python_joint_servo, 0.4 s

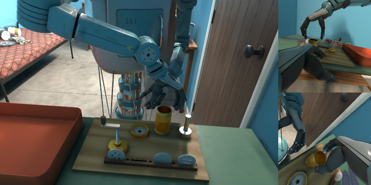R joints 88 25 -109 101 80 -39 -4, 409 -8 122, -2 -10 -99, 14 98 -10, 68, tips 15 5 124, 21 88 125, 4 88 125. L joints -20 20 -34 113 49 -16 10, 267 -22 58, 0 -85 -53, -98 9 -15, 74, tips 15 -2 125, 21 -91 126, 4 -92 125. Torso joints 339. Base. Camera 881 -296 490, -80 32 -51, 35 93 3
right.servo_j([1.533, 0.434, -1.902, 1.763, 1.395, -0.676, -0.062])
right.gripper.move(0.068)
right.move_thumb(0.015, 0.005, 0.124)
right.move_index(0.021, 0.088, 0.125)
right.move_middle(0.004, 0.088, 0.125)
left.servo_j([-0.344, 0.346, -0.588, 1.967, 0.860, -0.277, 0.180])
left.gripper.move(0.074)
left.move_thumb(0.015, -0.002, 0.125)
left.move_index(0.021, -0.091, 0.126)
left.move_middle(0.004, -0.092, 0.125)
torso.move(0.339)
base.move(0.000, 0.000, 0.000)

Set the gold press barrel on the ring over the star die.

right.servo_j([1.504, 0.416, -1.940, 1.724, 1.380, -0.628, -0.083])
left.servo_j([-0.345, 0.345, -0.587, 1.969, 0.859, -0.278, 0.180])
